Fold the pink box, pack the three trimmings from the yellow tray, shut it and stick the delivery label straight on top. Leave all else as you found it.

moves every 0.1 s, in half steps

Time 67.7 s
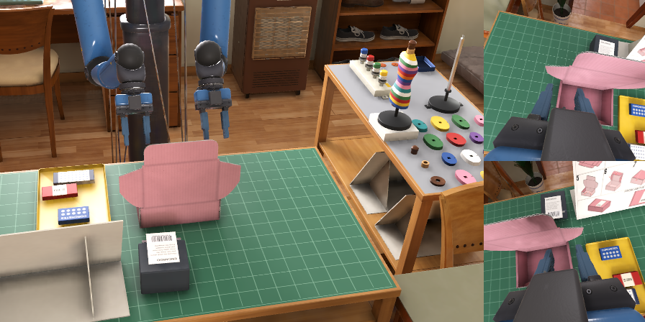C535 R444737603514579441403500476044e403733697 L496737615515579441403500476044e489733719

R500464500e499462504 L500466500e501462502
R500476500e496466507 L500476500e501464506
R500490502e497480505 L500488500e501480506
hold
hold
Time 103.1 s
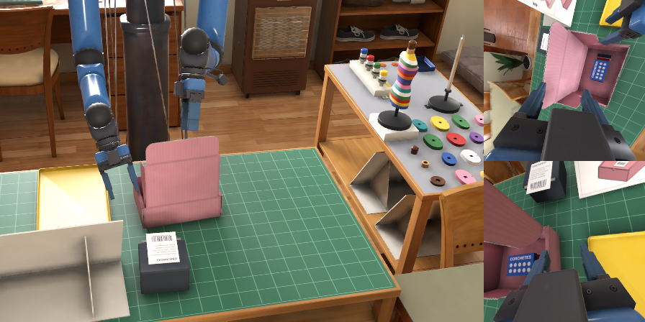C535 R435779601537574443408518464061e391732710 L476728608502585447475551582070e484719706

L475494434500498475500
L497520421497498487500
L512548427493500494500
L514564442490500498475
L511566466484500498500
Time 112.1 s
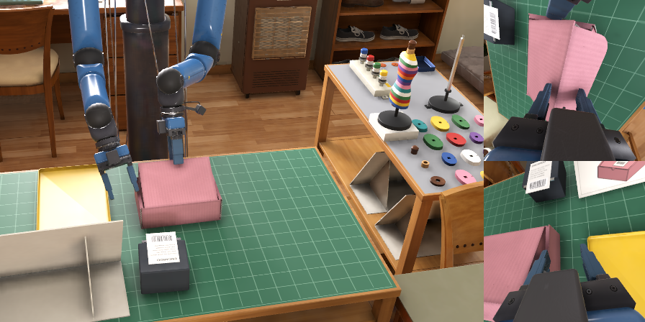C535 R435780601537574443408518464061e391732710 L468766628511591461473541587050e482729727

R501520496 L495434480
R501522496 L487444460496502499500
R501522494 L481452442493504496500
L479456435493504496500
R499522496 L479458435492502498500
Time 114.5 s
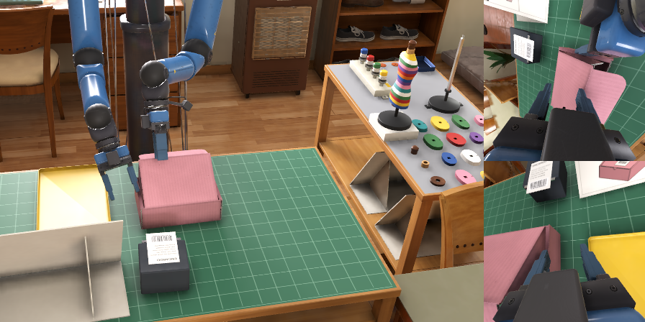C535 R435780600538573444409519463061e391732710 L458756614513587452478549584050e476723714

L488524540504500501500
L491526537504500501500
L493530529504500501500
L499528504
L505522479
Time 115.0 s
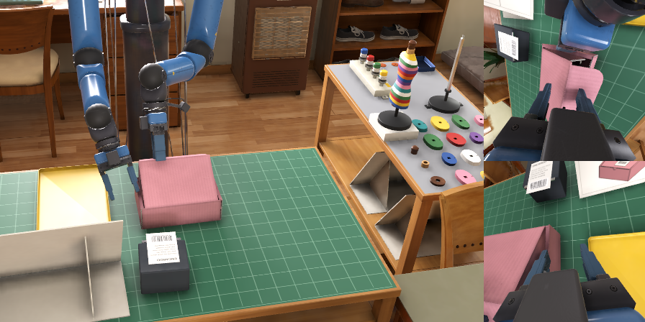C535 R435780600537573443409518463061e391732710 L456762621512588454478547585050e477726721

L508522467502500500500
L508526467504500501500
L506528475
L504528483
L501518488
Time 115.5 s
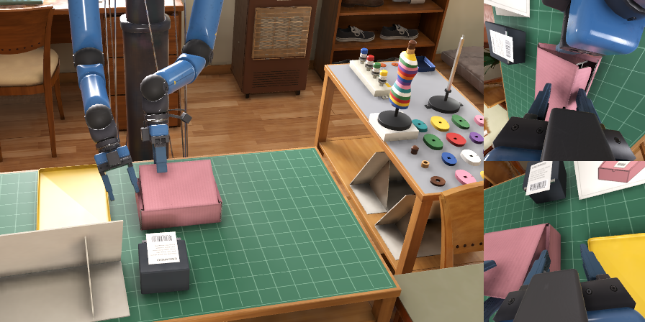C535 R435780600537573443408518464061e391731709 L458769616511589457478545587051e477724717

hold
hold
L502514492500502500500
L501526494500504502500
L500528500
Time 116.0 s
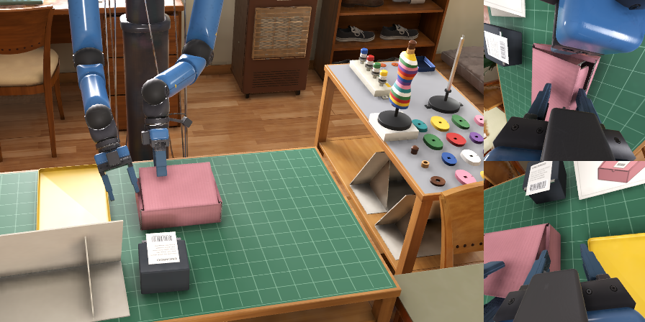C535 R435780600537573443408518464061e391731709 L457772617510590457479544587051e477724717

L499522506498500500513
L497516512500500500500
L497510514502500500500
L496508516504500501500
L496512516504500501500
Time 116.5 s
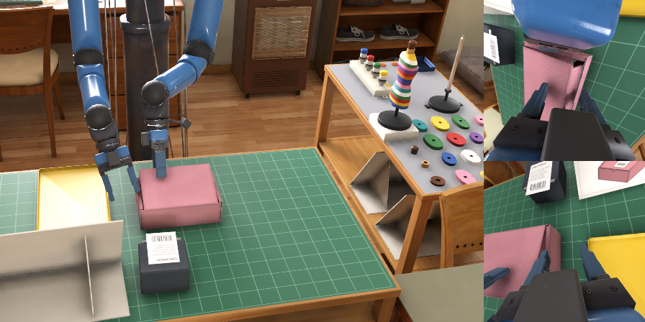C535 R435780600537573443409518464061e391732709 L456775621509590458479543588064e478726720

L498526508504500501500
L500538498504500499500
L502542492
L502538490502500500500
L502522492
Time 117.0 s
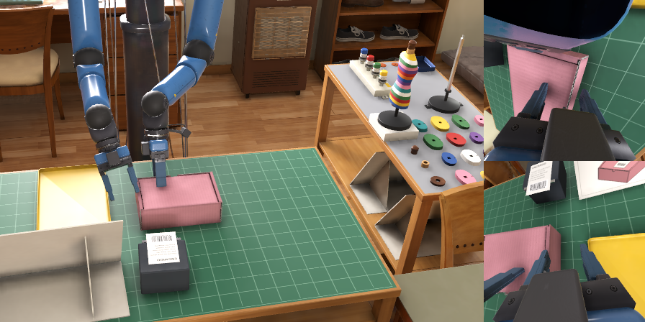C535 R435780600537573443408518464061e391731709 L456783621509591460479541589064e478726719

hold
hold
R498478508 L501468502
R499438512502496509504 L503430511501498502460
R507426498495492513500 L516424520499492506460
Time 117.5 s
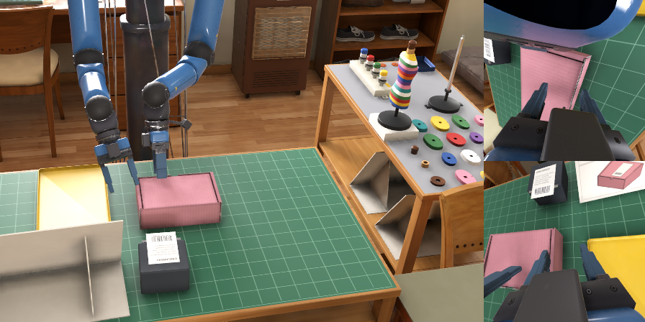C535 R435772600535575444409515463060e391732711 L457774622509591460477541588064e478726721

R513446489491486520500 L534442531497486512460
R520464478487480526500 L551460537494480517500
R523476473487478528500 L562474540491474518500
R524480469489476528500 L564482540493472519460
R525480467487476526500 L564482540493474519463
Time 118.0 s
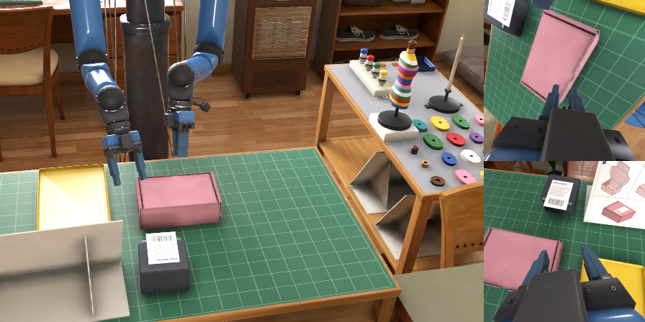C535 R441763594528576441417488445065e395730703 L472765633503590456452540578015e485731734

R522480468487478526500 L564482540491474518500
R521480472487478528500 L562480540491472518500
R522478470487478528500 L562480540493472519500
R524480471487478528500 L564480540493474519500
R524480469487478528500 L564482540491474518500
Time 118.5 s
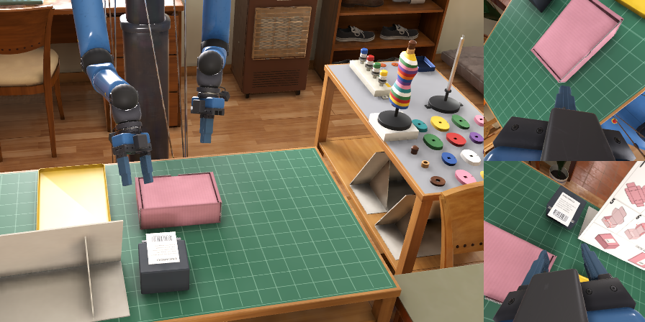C535 R447758585521575437438461432065e401726695 L490760644499586449427534560000e490734749

R524480469487478526500 L564482540491474518500
R524478469486478525500 L564480540493474519500
R522478470485478527500 L564480540493474519500
R522478470487478528500 L564480540491472518500
R524478469487476526500 L563480538491472518500
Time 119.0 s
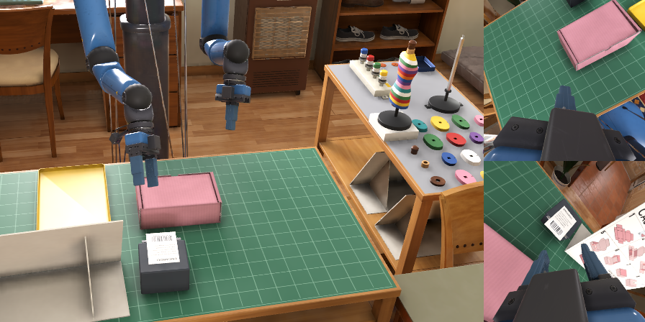C535 R454752576517571432466439428065e407721687 L508754656497581442410523536000e489734761

R524478469487476526500 L563480538493474519500
R524480471487478528500 L564482540493474519500
R524480469487478528500 L566480541491474518500
R524478469487478528500 L566480541493474519500
R524478471487478526500 L565480539493472519500
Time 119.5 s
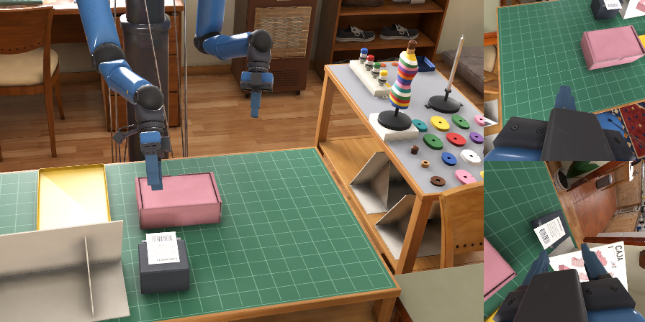C535 R460746568514567427500426433065e413715681 L526748667497576435401506511000e484733765

R523480473488480524500 L559482535494474517500
R514488483492488515500 L537488524495484511500
R503496495497496505500 L513496507
hold
hold
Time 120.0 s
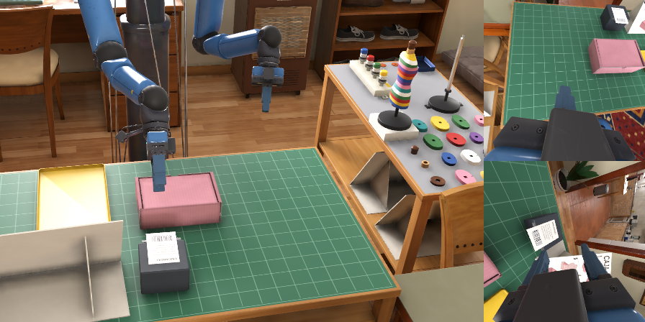C535 R463744565514564425512424437065e415712678 L532747671499574433400499501000e482733764

hold
hold
hold
hold
R500498502 L500498502
R499498504 L499496504
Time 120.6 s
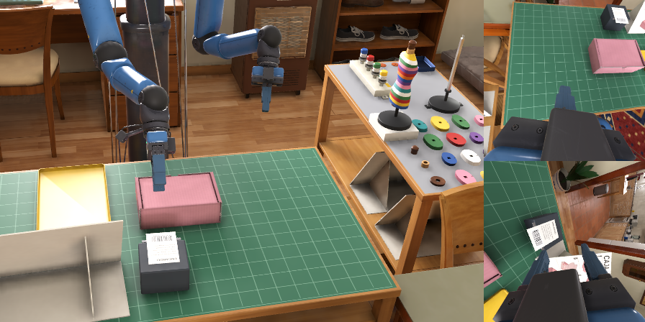C535 R463744565514564425511424437065e415712678 L532746671499574433400500501000e482733764

L499498504
hold
hold
hold
R500504500 L500504500
R500514500e500516500 L500514500e500516500
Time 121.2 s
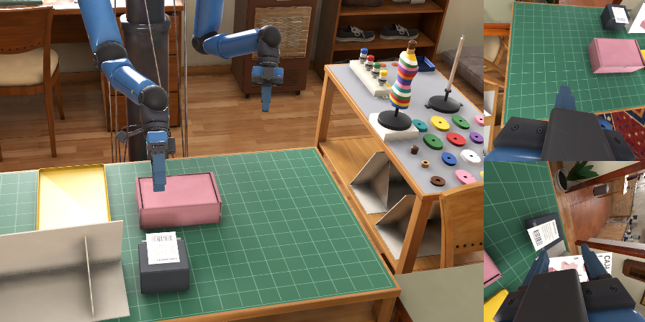C535 R463745565514564425511423437065e415712678 L532747671499574433400500501000e482733764

R500530502e500534500 L500530502e500534498
R500544500e500544500 L500544500e500542500
R500552500e500542500 L500552500e497542503
R500548500e500542500 L500548500e497540503
R500542500e500540500 L500542500e500540500
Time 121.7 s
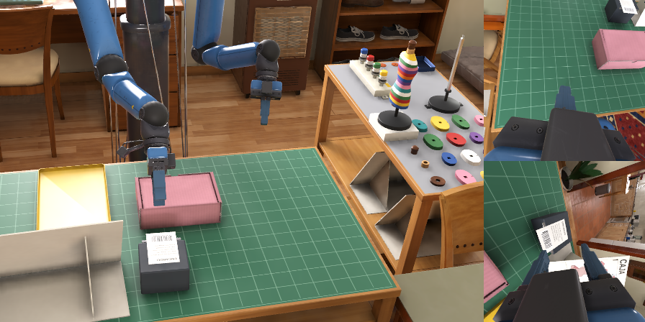C535 R463757565514564425511423437065e415723678 L532760671499574433400500501000e481743765

R500538500e500540500 L500538500e500540500
R500538502e500540500 L500536502e500540500
R500536502e500540500 L500534502e500540498
R500528500e500540500 L500528500e503540497
Re500524498 Le505526497
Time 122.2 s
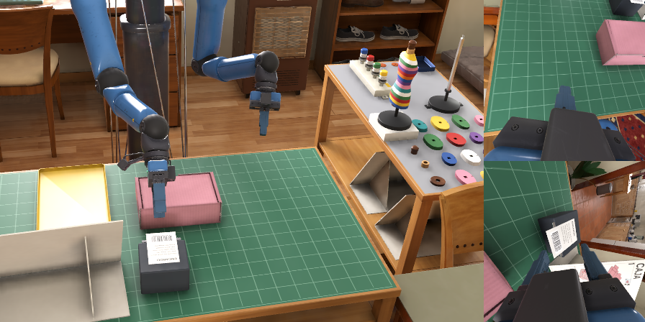C535 R463767565514565425511424436065e415734678 L532769671499574433400500501000e482755765

L500502500
hold
hold
hold
R500520492
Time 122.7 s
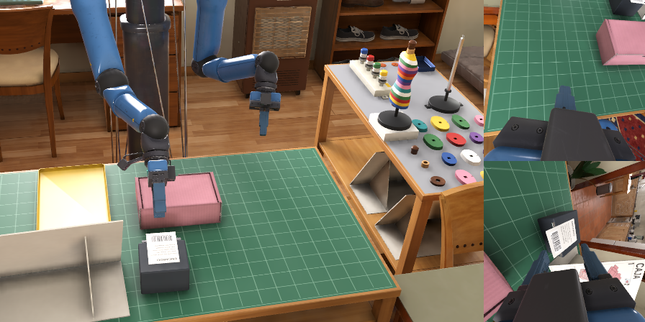C535 R463767565514564425511423437065e415735678 L532769671499574433400500501000e482756764

R502538484498498500500
R503538478496498499500
R503530478496500499500
R503526478496500501500
R505520481
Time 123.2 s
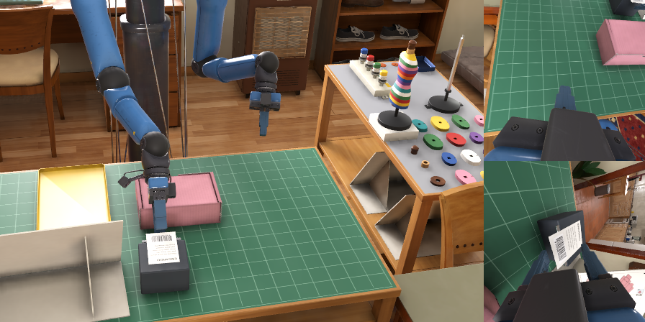C535 R464776559514562423512421439065e416731674 L532769671499574433400500501000e482756764

R503510488498500500500
hold
hold
R500500502500500500460
R500500502500500500460
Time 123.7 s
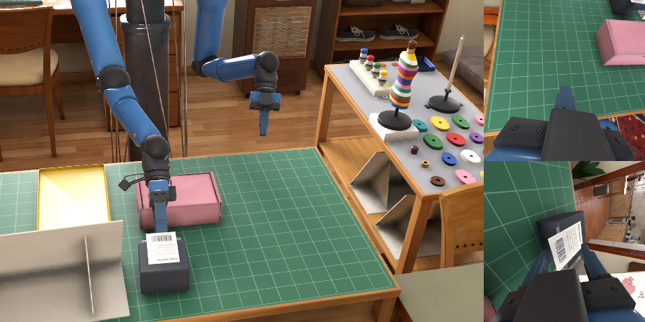C535 R464777558515562423512421440065e417729673 L532769671499574433400500501000e482756764

R500500500500500500460
hold
R500498500500500500460
R500496498500500500462
hold
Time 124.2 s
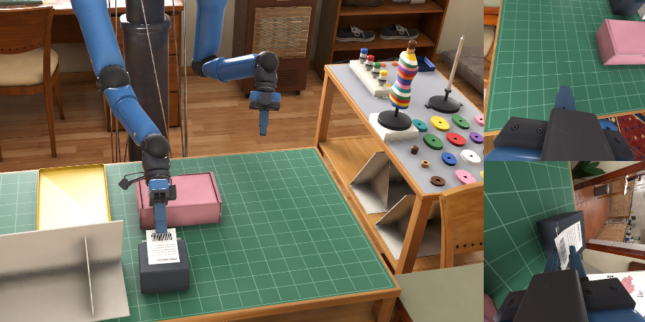C535 R464776558514562423512421439013e417729673 L532768672499574433400500501000e482756764

hold
hold
hold
hold
hold
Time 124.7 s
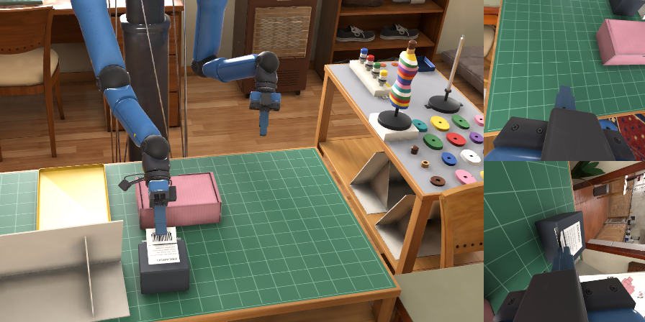C535 R464776557515561422511421440000e417729672 L532769671499574433400500501000e482756764

hold
R500480502496500499500 L470492470500508500500
R500454500490500498500 L443484441498516500500
R501432496484500498500 L435480428498518500500
R502422492478500497500 L435480430498516501500
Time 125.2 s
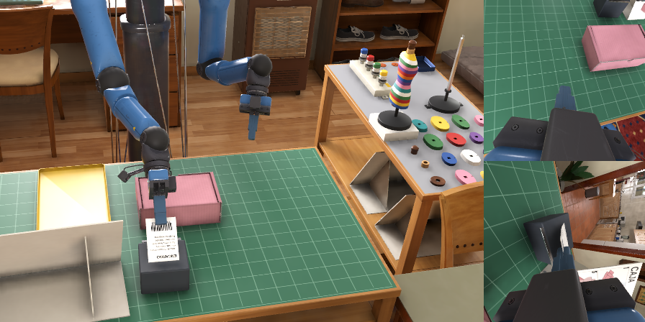C535 R464765557515553417510416447000e416732675 L521766659492574433401500512000e487756761

R502432509477500494500 L433480430498516501500
R501450531479500495500 L435482428498518501500
R500478566482498498500 L435480428496518501500
R500500593486498499500 L435480430496518501500
R497510604488498497500 L432480432498518501500
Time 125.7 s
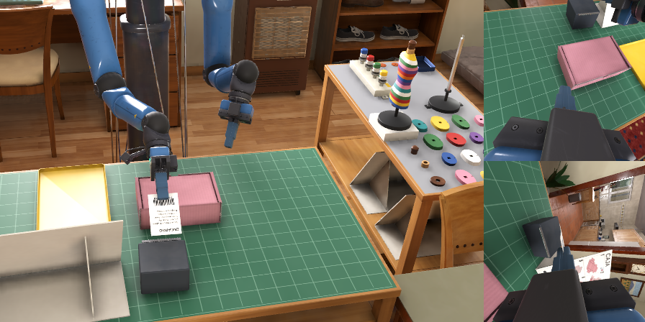C535 R464758573518539410508408462000e411743690 L503761639480572433404500528000e493756748

R498512607490498498500 L434480432498518501500
R498514607490496498500 L435482430498518501500
R499514605490496498500 L435482428498518501500
R498514607490498498500 L435480430498516501500
R498514607490498498500 L435480430498516501500
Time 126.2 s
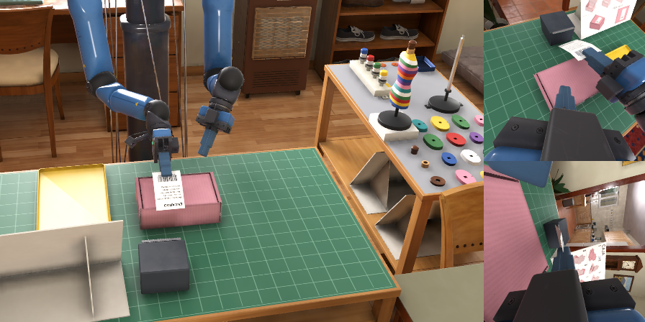C535 R464761602521530407506405471000e400754713 L485756620469571436410499543000e494752729

R498514607488498497500 L435480430498518500500
R500512599490498498500 L440482436498516500500
R499508562494498499500 L462488462498510501500
L488496489
R501502502 L502500499
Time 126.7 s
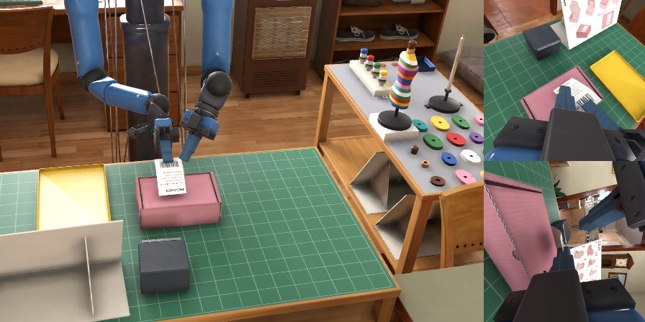C535 R463763619523524406505403476000e390756726 L474753609463570439414500552000e492748716

hold
hold
hold
R500522498494506501500 L489526487
R503544497490510500500 L478552472500502500500
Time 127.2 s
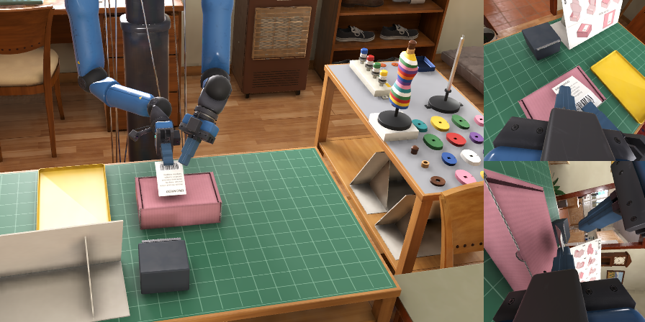C535 R463766618520522404505402479000e390756726 L473757607463570439414500552000e492748716

R502546499492508498500 L476560465
R500538502494504499500 L476558465498502500500
R499534506 L475560467
R498530510498500500500 L476556471500502500500
R499518506 L483544484
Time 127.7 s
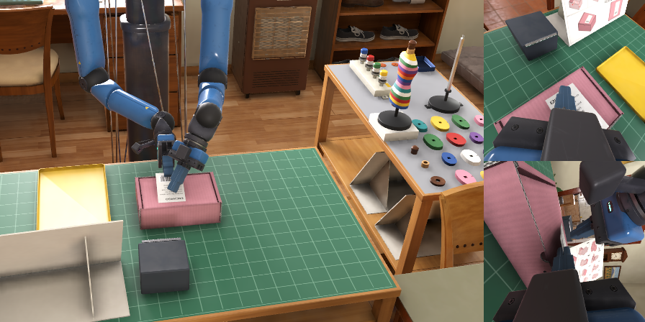C535 R463776619518517403503401483000e391756725 L466773598461570439416500554000e490746713

R500506502 L495534495
L500526498
L502520500
hold
hold
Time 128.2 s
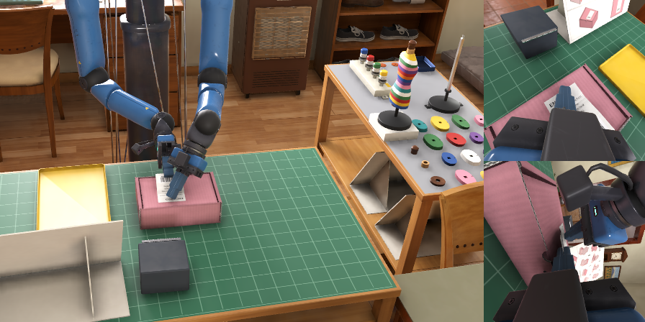C535 R463776619518517403503401483000e391756725 L466777597461569439416500554000e490746713

hold
R500494500500500500513
R500490502
hold
hold
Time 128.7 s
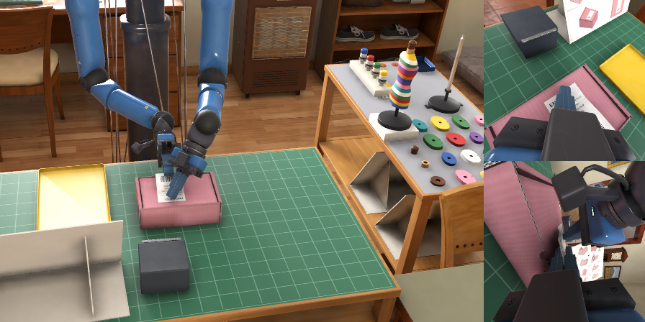C535 R463775619518517403503402483013e391756725 L466777597461569439416500554000e490746713

hold
R499498506
R496494524502500500500
R489490543504500501540 L501508504
R469482544509500498540 L498494516
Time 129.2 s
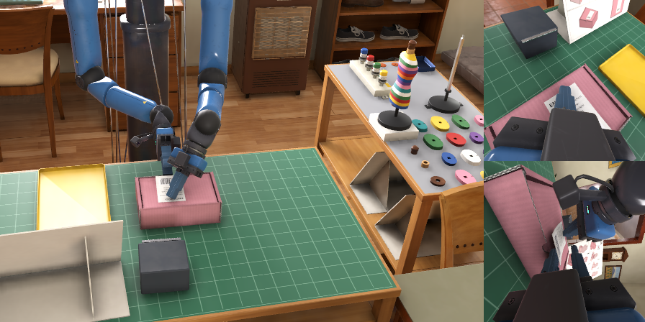C535 R461773626518519404503402481034e387756728 L466777598461569439416500554000e490746713

R447472539514502495540 L495482530
R430466534520504495540 L492490531
R422460530522504493540 L493512529
R421458530522504493500 L495520519
R421460530520506493500 L498512508
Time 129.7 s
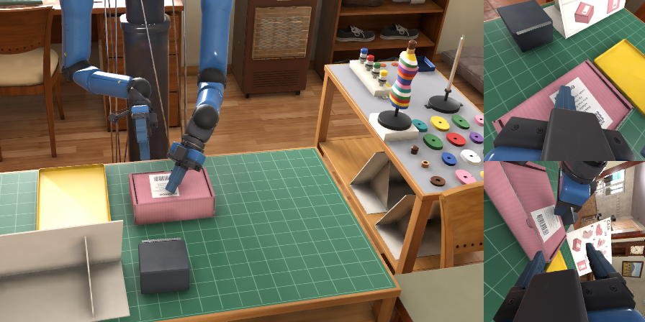C535 R441763635517537409497408462089e373755740 L465777604462569439415500553000e489749719

R421460528520506493500 L496494516
R426462525520504493500 L493482527
R455474516514502495500 L492490531
L493514529
R498498500 L498520516
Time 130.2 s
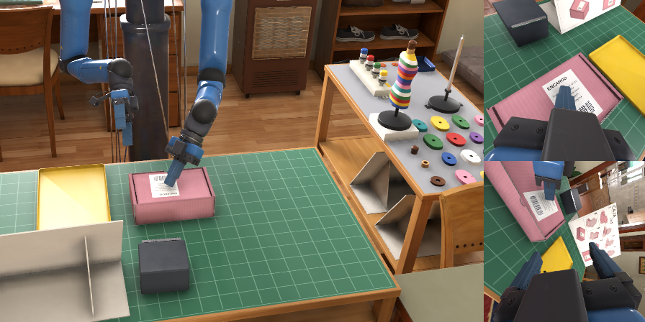C535 R429757640517547413492413451094e369753748 L463777611462570439416500553000e489751725

L501514506
L499494514
L495480528
L492490531
L492512531
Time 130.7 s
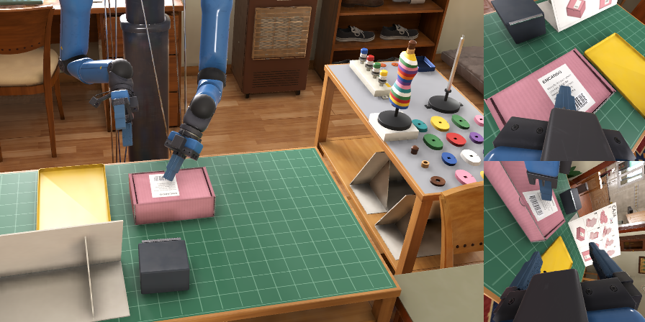C535 R429757640516547413492413451094e369753748 L462776617462570439415500553000e489753730

L495522519
L499516506
L500512500
R500502498
hold
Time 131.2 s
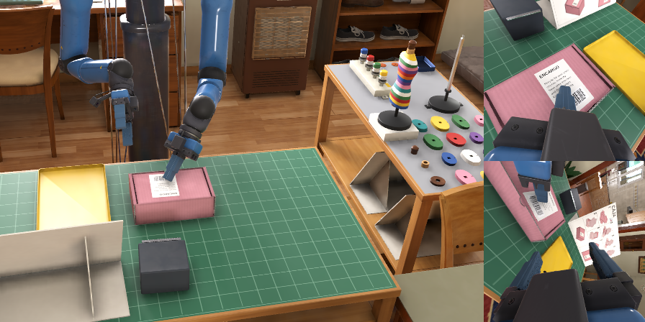C535 R429757640516547413492413452094e369753748 L462777618461569438415500553000e489753733

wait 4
R499500496
hold
hold
R500502498
hold
L500508500
L501484502
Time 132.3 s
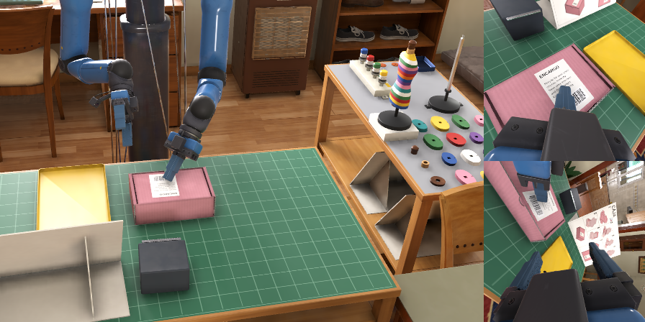C535 R429757640516547413492413452094e369753748 L462777618461569439415500553000e489753733

L503454505502500499540
L511430515500500500540
L518428529500500500540
L524430537500500500540
L527432542500500500540
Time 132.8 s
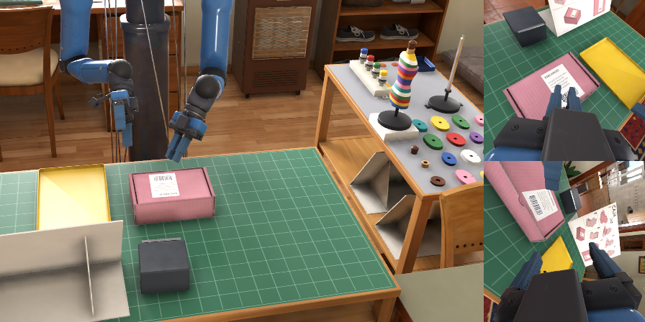C535 R429757639516547413492413451094e369753748 L465761624462569439415500553022e490754733

L527432542500502500540
L526436537500502500540
L515460524500500500540
L504488507500500500529
L500500500
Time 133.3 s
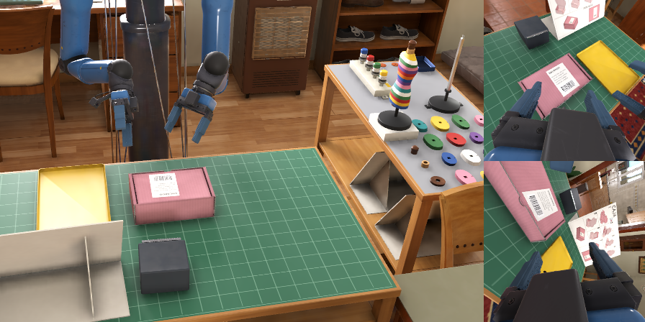C535 R429757639516547413492413451094e369753748 L470748632462569439416501554094e491754734

hold
L498502500502500500460
L485522494502500500460
L472542487500500500460
L465550483
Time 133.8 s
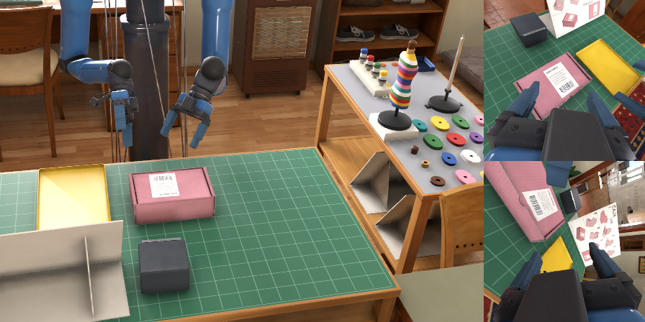C535 R429757639516547413492413451094e369753748 L467753631461570440416500554090e490754734

L465552485500500500460
L466552486500502500460
L469550484500502500460
L474548487500500500460
L482546489500500500467
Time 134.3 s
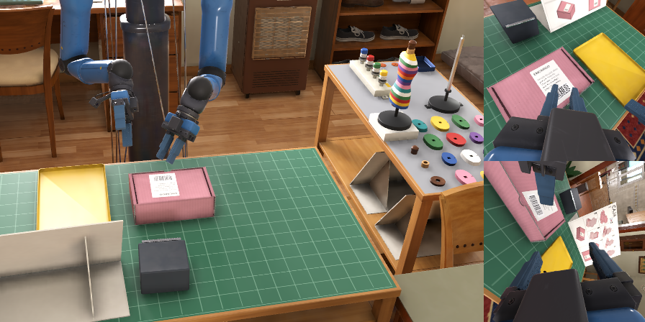C535 R429757639516547413492413451094e369753748 L458768626461570440416500554018e489754736

L488546491
L494542492
L497530495
L500518498
L500514500
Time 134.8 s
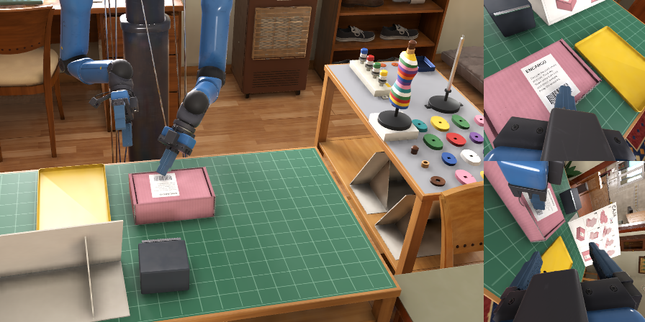C535 R429757639516547413492413451094e369753748 L457777624461570440416500555000e488754737

L500512500
L498510500
hold
hold
L500498500
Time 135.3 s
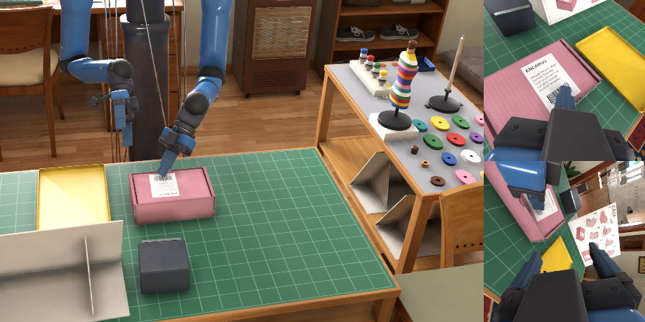C535 R429757640516547413492413452094e369753748 L457778624461569439416500555000e488754737

L501480502502500500540
L506448508500500500540
L512424519500500500540
L522414536500500500540
L531414549500500500540
